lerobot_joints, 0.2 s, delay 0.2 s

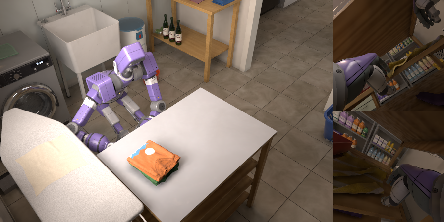R joints 52 62 -24 108 13 -43 64, 616 -363 574, 38 0 -93, 91 -22 37, 44, tips 15 17 124, 21 76 125, 4 76 125, -12 77 121. L joints 71 0 -89 67 -69 -79 110, 565 -112 490, 85 -1 -53, -53 4 -85, 44, tips 15 -17 124, 21 -76 125, 4 -76 125, -13 -77 121. Torso joints 140. Base. Camera 1584 -920 2102, -55 49 -67, 69 73 -3
{"right_j1.pos": 52.1, "right_j2.pos": 62.4, "right_j3.pos": -24.4, "right_j4.pos": 107.9, "right_j5.pos": 13.0, "right_j6.pos": -43.3, "right_j7.pos": 63.8, "right_grip.pos": 46, "right_thumb_x.pos": 15.3, "right_thumb_y.pos": 17.2, "right_thumb_z.pos": 124.4, "right_index_x.pos": 20.9, "right_index_y.pos": 75.8, "right_index_z.pos": 125.4, "right_middle_x.pos": 3.8, "right_middle_y.pos": 76.4, "right_middle_z.pos": 125.1, "right_ring_x.pos": -12.2, "right_ring_y.pos": 76.8, "right_ring_z.pos": 121.4, "left_j1.pos": 71.5, "left_j2.pos": 0.0, "left_j3.pos": -89.3, "left_j4.pos": 67.3, "left_j5.pos": -69.3, "left_j6.pos": -79.1, "left_j7.pos": 109.6, "left_grip.pos": 46, "left_thumb_x.pos": 15.2, "left_thumb_y.pos": -17.3, "left_thumb_z.pos": 124.0, "left_index_x.pos": 20.9, "left_index_y.pos": -76.3, "left_index_z.pos": 125.2, "left_middle_x.pos": 3.9, "left_middle_y.pos": -76.3, "left_middle_z.pos": 124.8, "left_ring_x.pos": -12.6, "left_ring_y.pos": -77.0, "left_ring_z.pos": 121.4, "t1.pos": 139.8, "forward.pos": 0.0, "left.pos": 0.0, "turn_left.pos": 0.0}

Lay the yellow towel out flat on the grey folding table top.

{"right_j1.pos": 52.1, "right_j2.pos": 62.4, "right_j3.pos": -24.4, "right_j4.pos": 107.9, "right_j5.pos": 13.0, "right_j6.pos": -43.3, "right_j7.pos": 63.8, "right_grip.pos": 45, "right_thumb_x.pos": 15.4, "right_thumb_y.pos": 17.2, "right_thumb_z.pos": 124.3, "right_index_x.pos": 20.9, "right_index_y.pos": 75.4, "right_index_z.pos": 125.4, "right_middle_x.pos": 3.8, "right_middle_y.pos": 76.5, "right_middle_z.pos": 125.1, "right_ring_x.pos": -12.2, "right_ring_y.pos": 77.1, "right_ring_z.pos": 121.3, "left_j1.pos": 71.8, "left_j2.pos": 0.2, "left_j3.pos": -88.9, "left_j4.pos": 68.1, "left_j5.pos": -69.0, "left_j6.pos": -78.8, "left_j7.pos": 108.9, "left_grip.pos": 35, "left_thumb_x.pos": 15.2, "left_thumb_y.pos": -22.3, "left_thumb_z.pos": 124.0, "left_index_x.pos": 20.9, "left_index_y.pos": -69.9, "left_index_z.pos": 125.2, "left_middle_x.pos": 3.9, "left_middle_y.pos": -70.8, "left_middle_z.pos": 124.8, "left_ring_x.pos": -12.6, "left_ring_y.pos": -70.3, "left_ring_z.pos": 121.5, "t1.pos": 139.8, "forward.pos": 0.0, "left.pos": 0.0, "turn_left.pos": 0.0}
